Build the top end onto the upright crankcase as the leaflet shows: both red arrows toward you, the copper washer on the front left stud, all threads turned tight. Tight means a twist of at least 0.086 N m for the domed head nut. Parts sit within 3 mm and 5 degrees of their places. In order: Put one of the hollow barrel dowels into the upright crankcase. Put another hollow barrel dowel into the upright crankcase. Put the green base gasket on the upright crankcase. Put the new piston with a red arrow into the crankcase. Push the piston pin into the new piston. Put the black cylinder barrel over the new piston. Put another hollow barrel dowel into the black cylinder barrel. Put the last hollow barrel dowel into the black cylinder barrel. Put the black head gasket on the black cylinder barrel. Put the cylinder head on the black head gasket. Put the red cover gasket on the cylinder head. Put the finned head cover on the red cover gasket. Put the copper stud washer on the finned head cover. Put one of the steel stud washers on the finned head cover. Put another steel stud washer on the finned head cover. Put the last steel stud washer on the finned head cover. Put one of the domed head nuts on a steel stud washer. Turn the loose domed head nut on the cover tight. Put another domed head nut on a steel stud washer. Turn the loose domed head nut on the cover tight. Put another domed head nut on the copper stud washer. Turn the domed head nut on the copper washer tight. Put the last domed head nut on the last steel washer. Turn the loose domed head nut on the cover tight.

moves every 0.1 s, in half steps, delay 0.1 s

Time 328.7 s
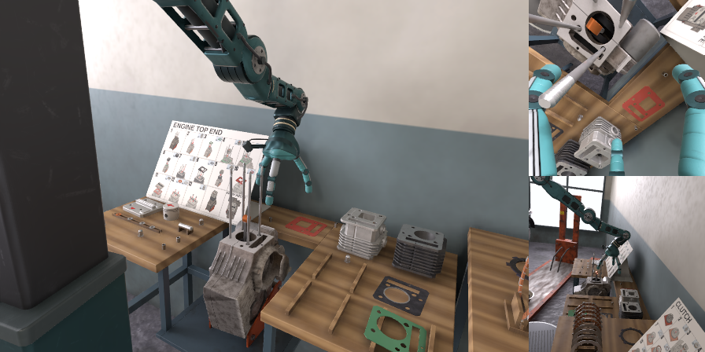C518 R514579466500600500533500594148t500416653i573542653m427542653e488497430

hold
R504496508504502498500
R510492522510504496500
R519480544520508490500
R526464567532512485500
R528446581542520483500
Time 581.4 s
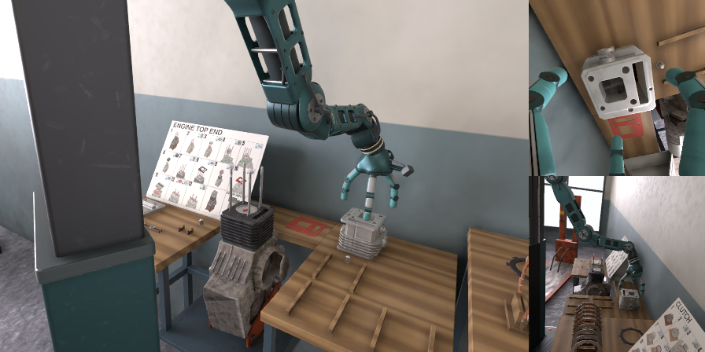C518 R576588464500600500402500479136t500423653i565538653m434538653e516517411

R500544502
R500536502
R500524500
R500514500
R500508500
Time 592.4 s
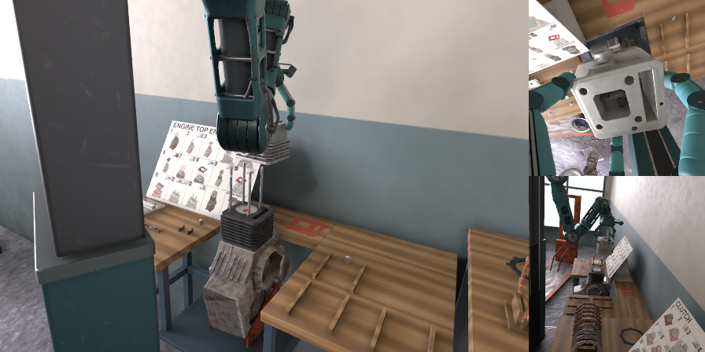C518 R499533458501600500520500402113t500435653i559534653m447530653e493526400

R467504471500490502500t500540495i459470493m542466487
R484502482500494500500i459470493m542466487
R494502492i460470493m542466487
R498498498i460470493m542466486
Ri460470493m542466486
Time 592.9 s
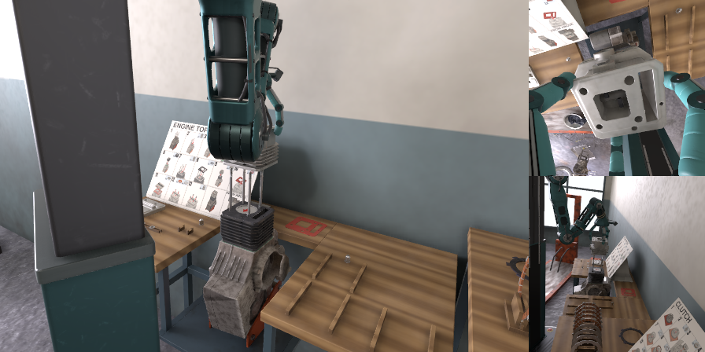C518 R493535453501600500526500403113t500435653i559534653m447530653e490528393

Ri460470493m542466486
Ri460470493m541466486
Rt500541495i460470494m541466487
Ri460470494m541466487
R500494496i460470494m541466487
R500498496t500540495i460470494m541466487
R500500494498498500500i460470494m541466487
R498500496t500541495i461470494m541465487
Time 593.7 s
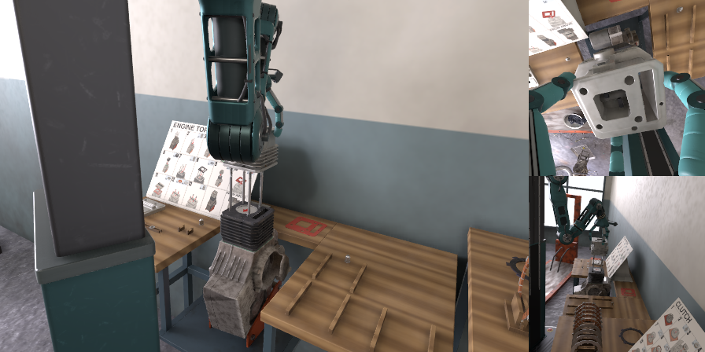C518 R493536452501600500526500403113t500435653i559534653m447530653e490528392

R498498496i461470494m541465487
R500498498i461470494m541465487
R500496498t500540495i461470494m541465487
R498496498i461470494m541465487
R498494498t500541495i461470494m541465487
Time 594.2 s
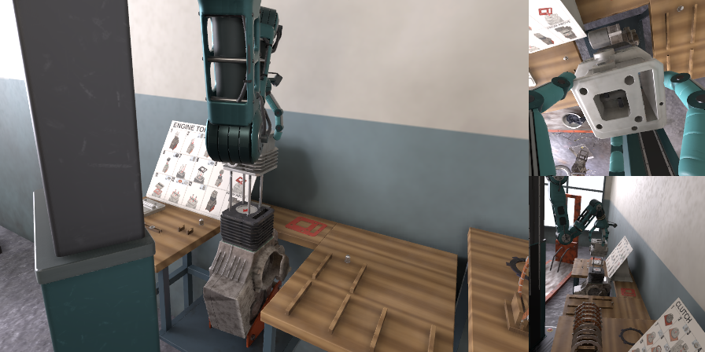C518 R493538452501600499527499404113t500435653i559534653m447530653e489528390

R498496496i461470494m541465487
R500494496i461470494m541465487
R502494496t500540495i461470494m541465487
R502494498i461470494m541465487
R502496500i461470494m541465487
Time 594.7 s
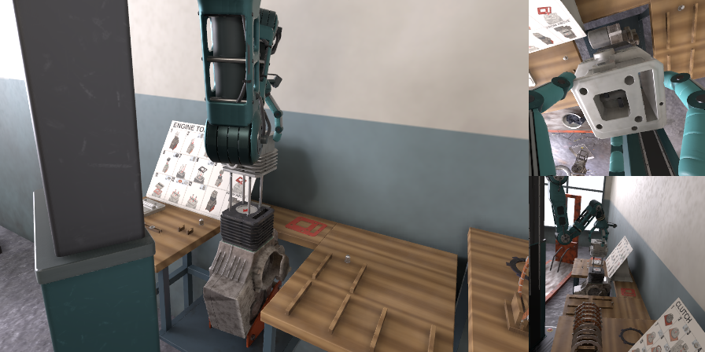C518 R493539452501600499527499404113t500435653i559534653m447530653e489528389

Rt500541495i462470494m541465487
R498494498i462470494m541465487
R498498498i462470494m541465487
R498502498t500540495i462470494m541465487
R500502498i462470494m541465487
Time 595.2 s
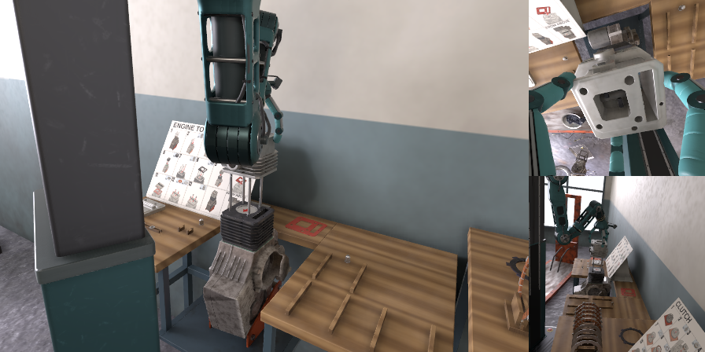C518 R493540452500600499527499404113t500435653i559534653m447530653e489528389

Rt500541495i462470494m541465487
Ri462470494m541465487
Ri462470494m541465487
Ri462470494m540465487
Rt500540495i462470494m540465487
Ri463470494m540465487
R498490498t500541495i463470494m540464487
Ri463470494m540464487
Ri463470494m540464487
Ri463470494m540464487
Ri463470494m540464487
R500494496i463470494m540464487
R500504496i463470494m540464487
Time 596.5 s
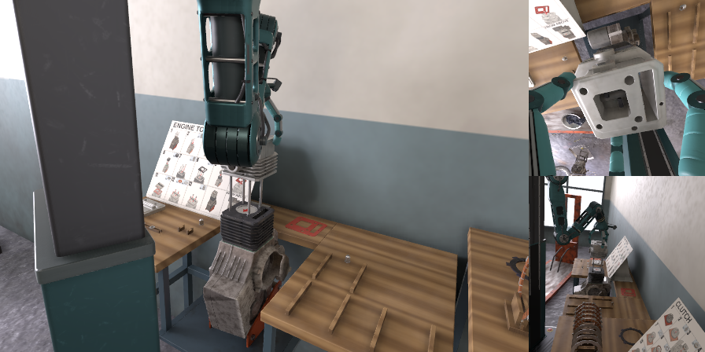C518 R493541452501600499527499404113t500435653i559534653m447530653e489529388

R500518498t500540495i463470494m540464487
R498538498i463470494m540464487
R498554498i463470495m540464487
R500564498i464470495m540464487
R500564498i464470495m540464487
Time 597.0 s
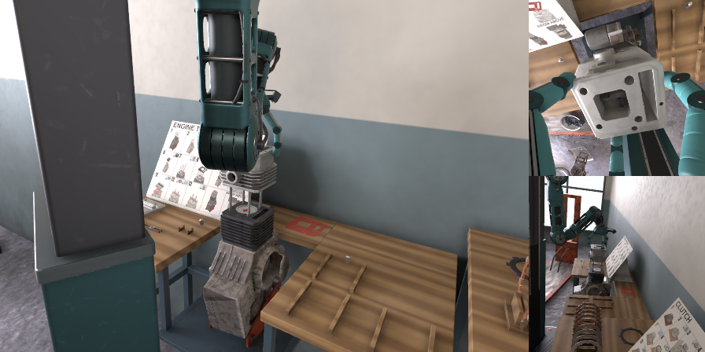C518 R493550452501600499527499404113t500435653i559534653m447530653e488529381

R500554496i464470495m540464487
R498542496t500541495i464470495m540464487
R500528498i464470495m540464487
R500518498i464470495m540464487
R500508498t500540495i464470495m540464487
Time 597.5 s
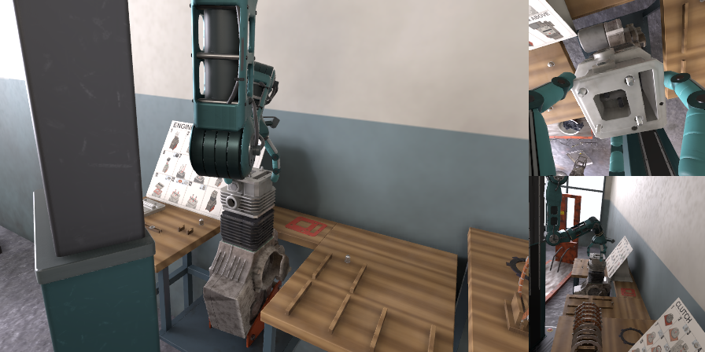C518 R493565452501600499527499404113t500435653i559534653m447530653e486529373

R500504498t500541495i464470495m540464487
R500506498i464470495m540464487
Ri464470495m539464487
Ri464470495m540464487
Ri465470495m539464487
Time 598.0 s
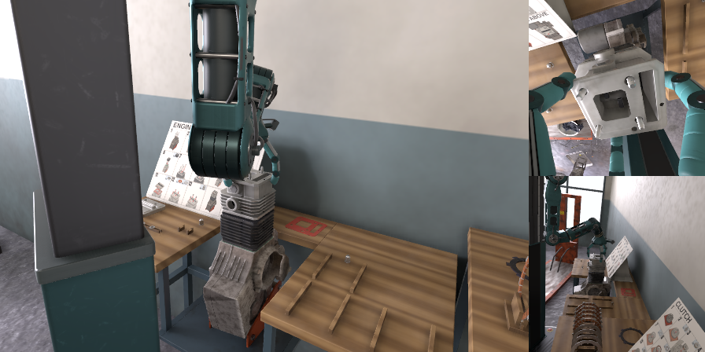C518 R493566452501600500527499404113t500435653i559534653m447530653e486529373

R500504498i465470495m539464487
R502496498500500502500i464470495m540464487
R502490498i464470495m539464487
R502490498t500539495i465470495m539464487
Ri465470495m539463487
Ri465470495m539463487
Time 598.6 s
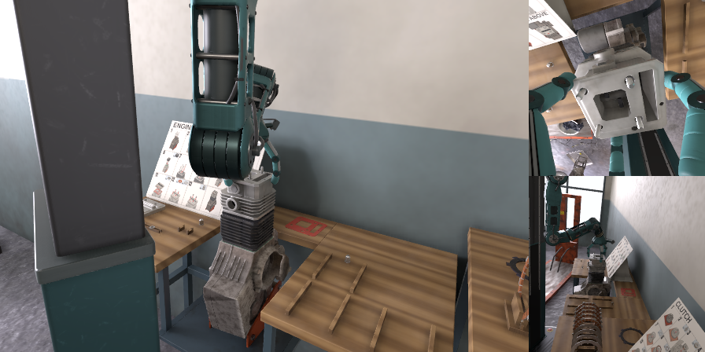C518 R493566452500600499527499404113t500435653i559534653m447530653e486529373

R500492500i465470495m539463487
R500494500i465470495m539463487
R498496500i465470495m539463487
R498496498i465470495m539463487
R500496496i465470495m539463487
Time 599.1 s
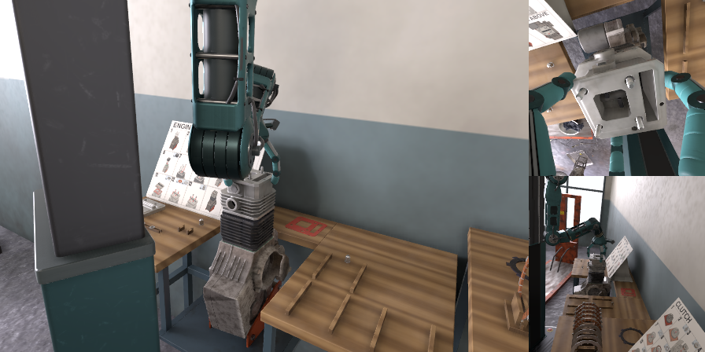C518 R493566452500600500527500404113t500435653i559534653m447530653e486529373

R502498498i465470495m539463487
Ri465470495m539463487
R500500498i465470495m539463487
R500502498i465470495m539463487
R500504498i466470495m539463487
R500508498i466470495m539463487
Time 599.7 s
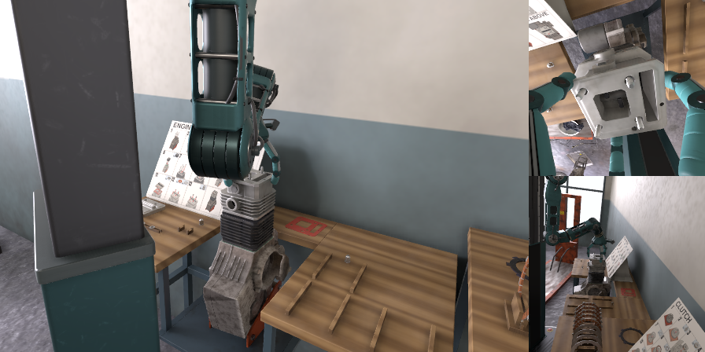C518 R493566452501600500527500404113t500435653i559534653m447530653e486529373

Ri466470495m539463487
Ri466470495m539463487
Ri466470495m539463487
Ri466470495m539463487
R502506498i466470495m539463487
R502498498i466470496m539463487
R502492498i466470496m539463487
R502492498502500502500i466470495m538463487
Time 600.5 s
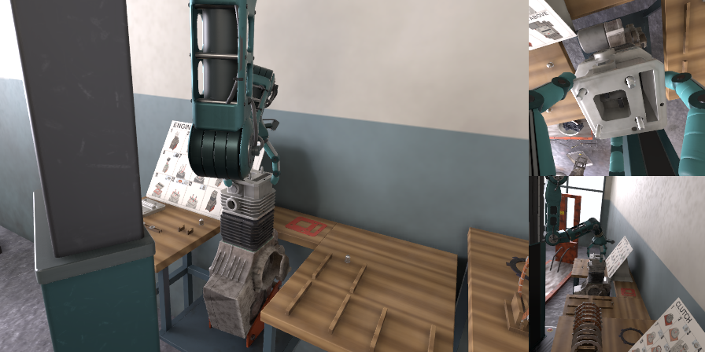C518 R493566452501600500527499404113t500435653i559534653m448530653e486529373

Ri466470495m538463487
R502494500i466470496m538463487
R502496500i466470496m538463487
R502498500i466470496m538463487
Ri466470496m538463487
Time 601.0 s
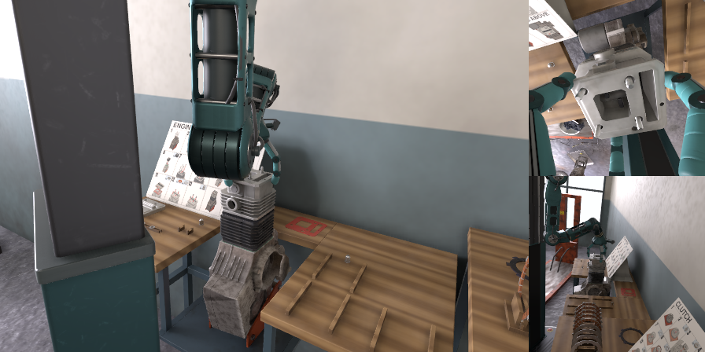C518 R493566452500600500527500404113t500435653i559534653m447530653e486529373

R502498502i467470496m538463487
R500500502i467470496m538463487
R500500502i467470496m538463487
Ri467470496m538463487
Ri467470496m538462487
R500500500i467470496m538462487
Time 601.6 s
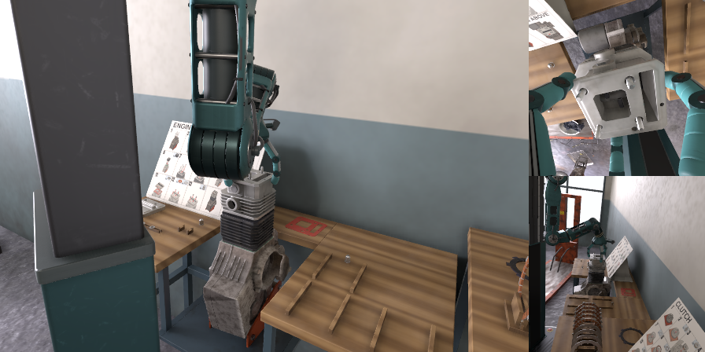C518 R493566452500600500527500404113t500435653i559534652m447530653e486529373

R500502500i467470496m538462487
Ri467470496m538462487
Ri467470496m538462487
Ri467470496m538462487
Ri467470496m538462487
Ri467470496m538462487
Ri467470496m538462487
R500498498i467470496m538462487
R500494498i467470496m538462487
R500496500i467470496m538462487
Ri467470496m538462487
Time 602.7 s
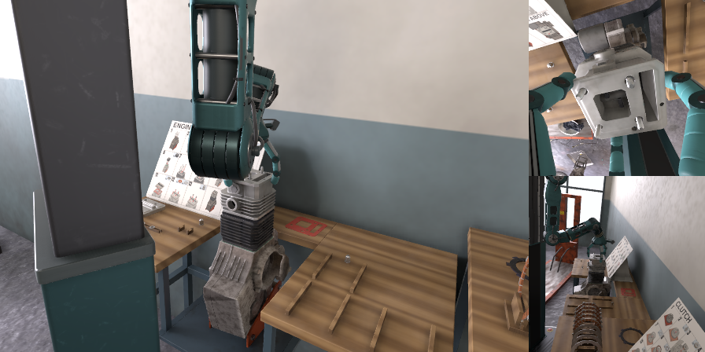C518 R493566452500600500527500404113t500435653i559534653m448530653e486529373

Ri467470496m538462487
R498498500i467470496m538462487
R498498500i468470496m538462487
R498498498i468470496m537462487
Ri468470496m537462487
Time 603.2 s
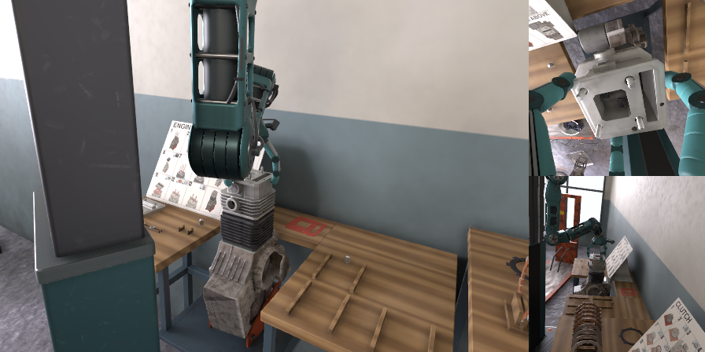C518 R493566452500600500527500404113t500435653i559534652m447530653e486529373

R500498496i468470496m537462487
R502498496i468470496m537462487
Ri468470496m537462487
R502498498i468470496m537462487
Ri468470496m537462487
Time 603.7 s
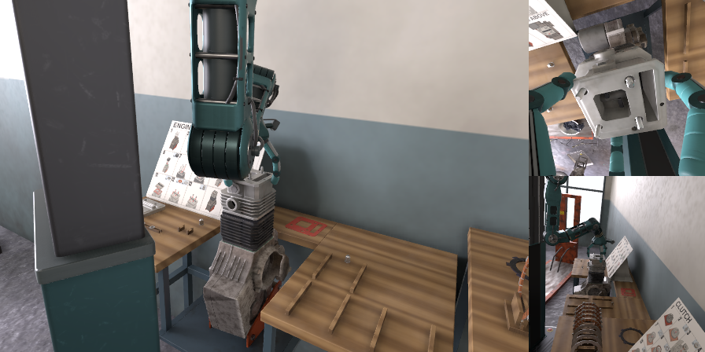C518 R493566452500600500527500404113t500435653i559534652m448530653e486529373

R502498500i468470496m537462487
R500498502i468470496m537462487
Ri468470496m537462487
R498498500i468470496m537462487
Ri468470496m537462487
R496498498i468470496m537462487
R498498496i468469496m537462487
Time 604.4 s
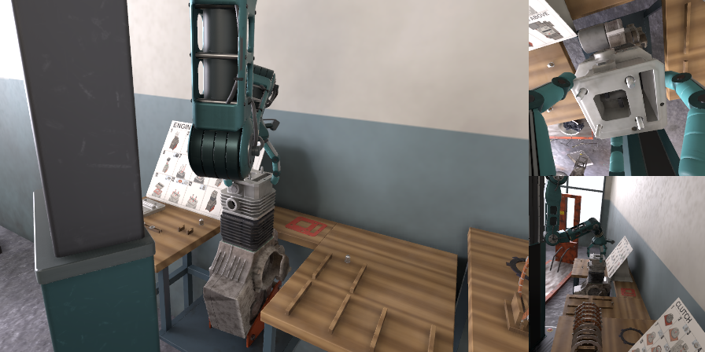C518 R493566452500600500527500404113t500435653i559534652m447530653e486529373

R500498494i468469496m537462487
R502498494i468469496m537462487
R502498496i468469496m537462487
Ri468469496m537462487
R500500498i468469496m537462487
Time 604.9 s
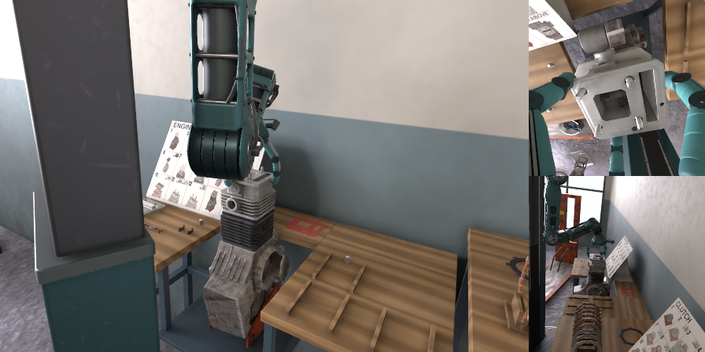C518 R493566452500600500527500404113t500435653i559534652m448530653e486529372

Ri468469496m537462487
Ri468469496m537462487
Ri468469496m537462487
Ri468469496m537462487
R500498498i468469496m537462487
R500494500i469469496m537462487
R502490500i469469496m537462487
R502488500i469469496m537462487
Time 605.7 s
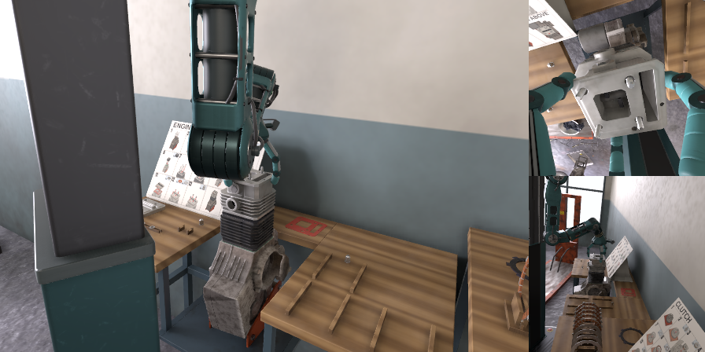C518 R493566452500600500527500404113t500435653i559534652m448530653e486529373

R502486502i469469496m537462487
Ri469469496m537462487
Ri469469496m537462487
Ri469469496m537462487
Ri469468496m537463487
Ri469468496m537463487
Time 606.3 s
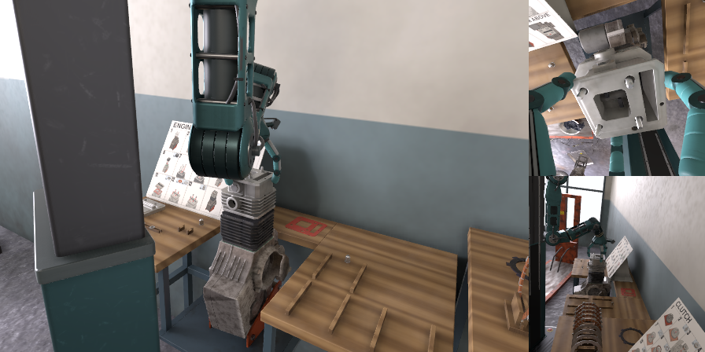C518 R493565452500600500527500404113t500435653i559534653m448530653e486529373

Ri469468496m537463487
Ri469468496m537463487
R498494498i469468496m537463487
R498496498i469468495m537463487
Ri469468495m537463487
R500494500i469468495m537463487
R500496500i469468496m537463488
Ri469468496m537463488
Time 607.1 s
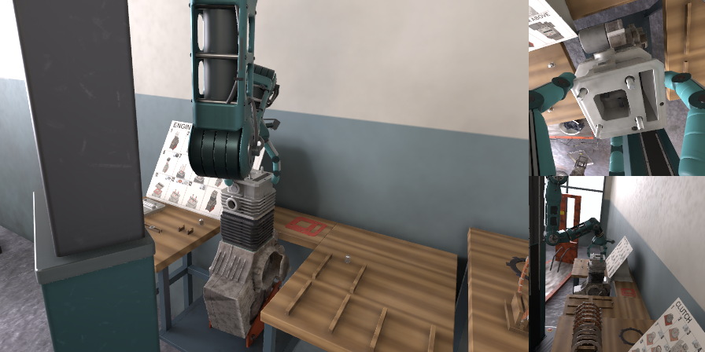C518 R493566452500600500527500404113t500435653i559534652m448530653e486529373

R500494498i469468496m537463488
R500494498i469468495m537463487
R500496498i469468495m537463487
R500498498i469468496m537463488
R500498498i469468496m537463488
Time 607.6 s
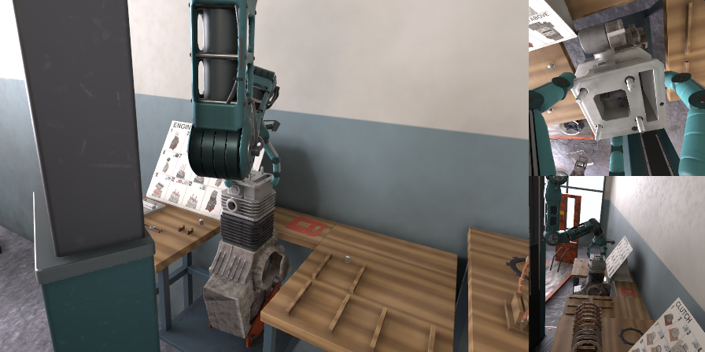C518 R493567452500600500527500404113t500435653i559534652m447530653e486529373

R500496498i469468496m537463488
Ri469468496m537463488
Ri469468496m537463488
Ri469468496m537463488
Ri469468496m537463488
R500502500t500520500i483486501m522482498
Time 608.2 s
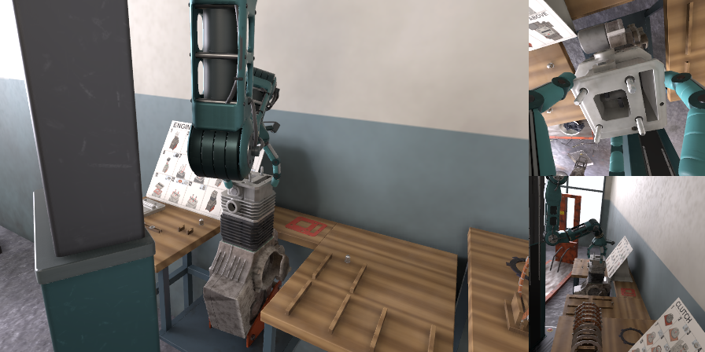C518 R493567452500600500527500404113t500435653i559534653m448530653e486529373

Rt500499500i500500501m500500501
Rt500495500i505503500m494503500
R498502500t500494500i506504500m492505500
R498502500t500493499i507504499m491505499
Rt500491500i510506500m490506500
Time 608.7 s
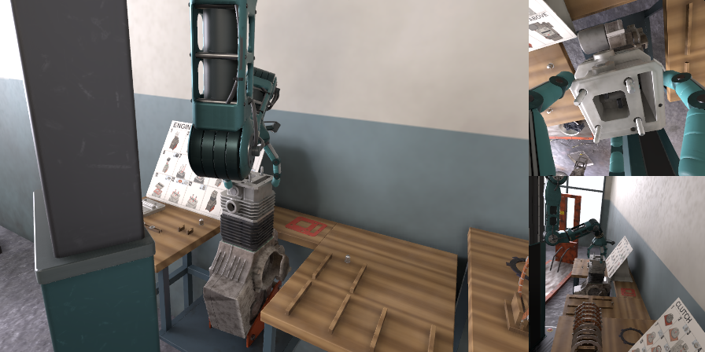C518 R493567452500600500527501404119t500432653i561535653m444532653e486529373

Ri506504500
Rt500497500i502501500
Ri497498500
hold
R500496500
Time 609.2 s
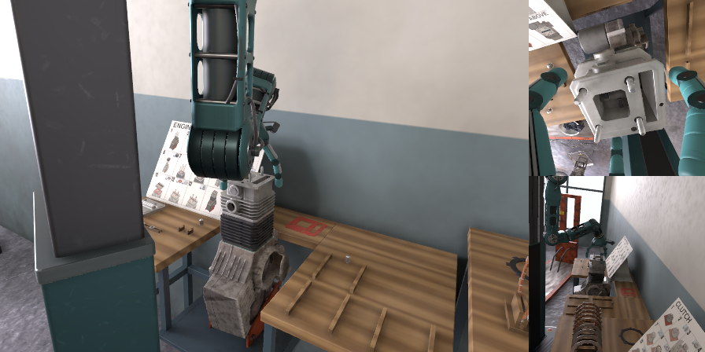C518 R493567452500600501527501404137t500424653i568539653m434538653e486529373

R500488500
R500470500
R500448500
R500438500
R500448500
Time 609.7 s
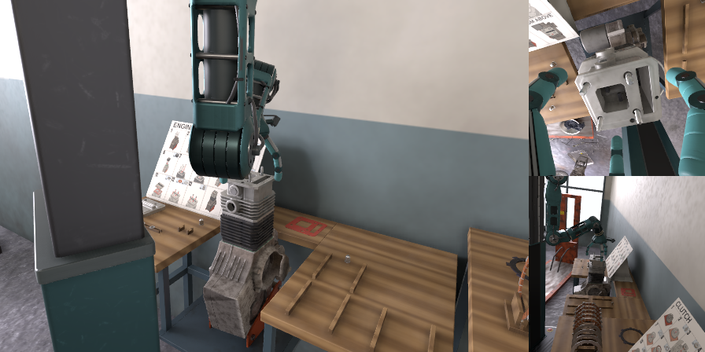C518 R493562452500600501527501404136t500424652i566538653m434538653e487529375

R500466500
hold
hold
hold
hold
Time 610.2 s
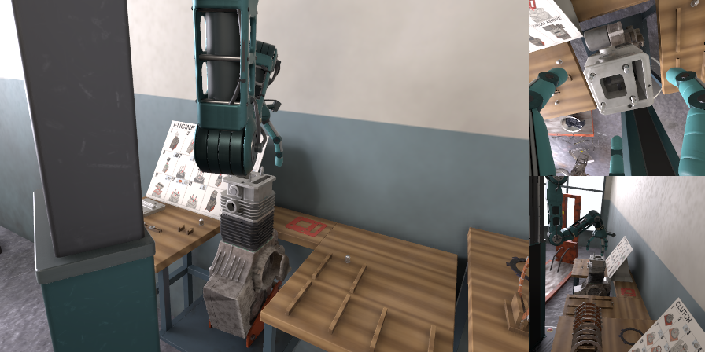C518 R493554452500600501527501404136t500424652i566538653m434538653e487529378

hold
R502500502
hold
R500500502
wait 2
R510496510500504500500t500502500i499499500m502499500
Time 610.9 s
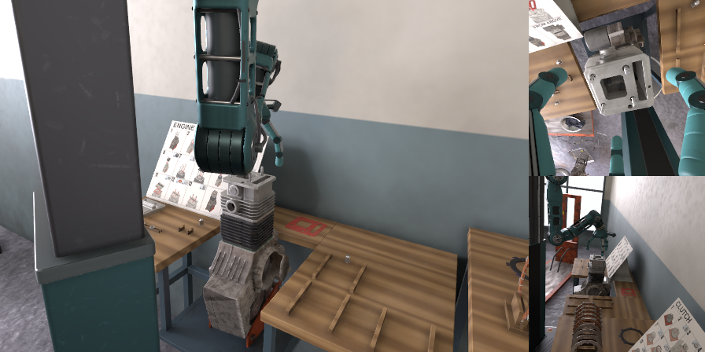C518 R493554452500600500527500404136t500424652i566538653m434538653e487529379

R524494521500510500500t500508500i494496500m507496500
R547492539500520500500t500511500i491495500m510494500
R567492554500528500500t500510500i491495500m510494500
R587498564500536500500t500507500i491495500m510494500
R602508566500538500500t500504500i491495500m510494500
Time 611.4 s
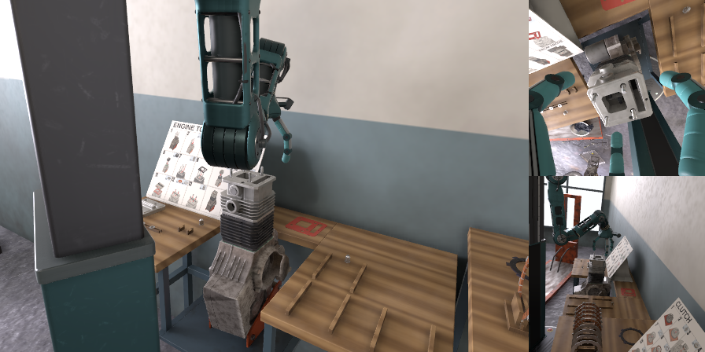C518 R502552460500600500514500401116t500434653i558534653m443533653e490529387

R605526558500538500500t500504500i491495500m510494500
R601546548500536498500t500506500i490495500m510494500
R589570536500530498500t500508500i490494500m510494498
R575590528500524498500t500509500i490494498m510494493
R560606521502520498500t500508500i490494493m510494489
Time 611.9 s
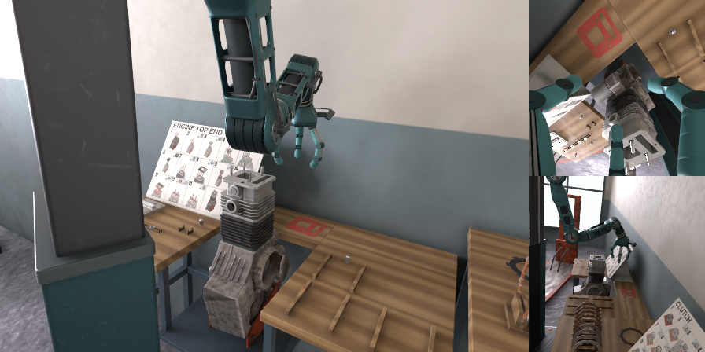C518 R527561474499600499482499402087t500443653i544526653m459524652e498525400

R548612515502516498500t500509500i490494488m511494486
R536606509502512498500t500512494i489494486m510494490
R526592505502508498500t500512490i490494490m509495495
R516568500502506498500t500511487i491495495m503499499
R510544498t500512490i498499499m504498500
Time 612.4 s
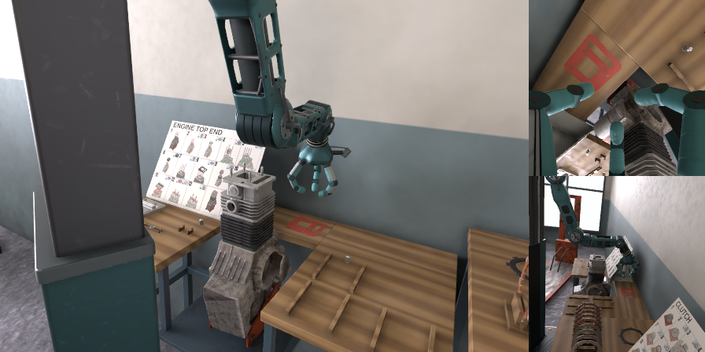C518 R539588478499600499469499405050t500460647i527516638m475514637e502523404

R504520498t500509494i497498500
Rt500507497
R498500500500500500500t500505499
Rt500498501i493496496m507496496
Rt500494501i499500500m500500499
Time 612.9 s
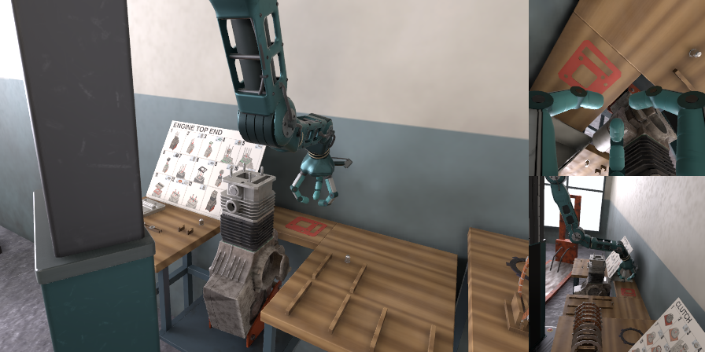C518 R541593477500600500468500405034t500474637i522513637m479512637e503523404

R500502500t500500499m499501501
R500510500t500504499m497502502e500510500
R500526500e500526500
R500538500e500540500
R500540500e500544500
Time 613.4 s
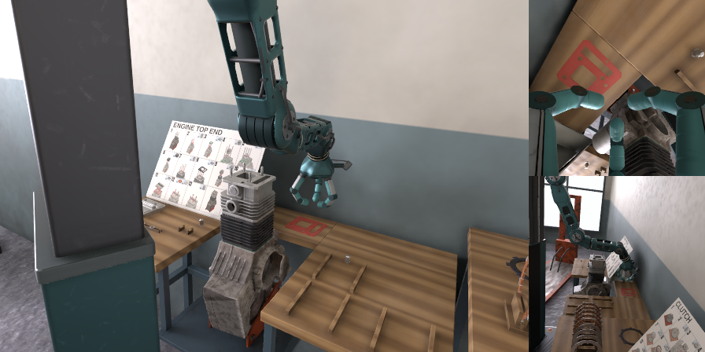C518 R541596477500600500468500405032t500475636i521512636m479512636e503525405

R500530500e500534500
hold
hold
hold
hold
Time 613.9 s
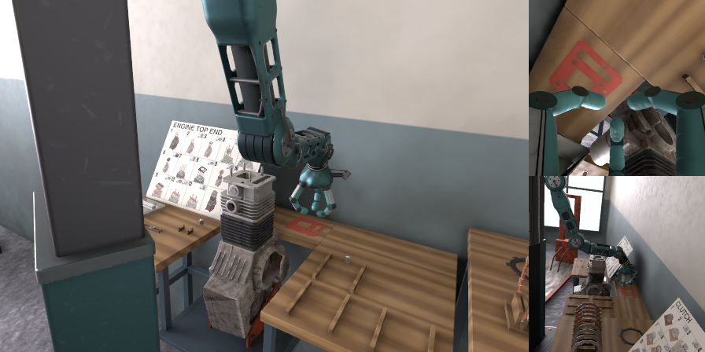C518 R541602478500600500468500405032t500475636i521512636m479512636e503532405

hold
R500510500
R502520500
R502524500
R502522500500502500500
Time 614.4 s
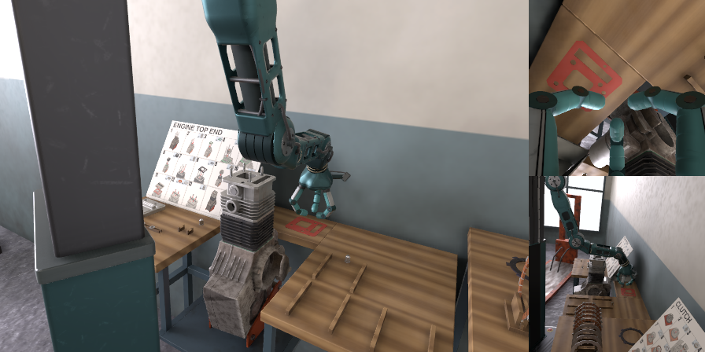C518 R541604477500600500468500405032t500475636i521512636m479512636e503532405

R500514500
hold
hold
R500500500
R500502500
R500512502
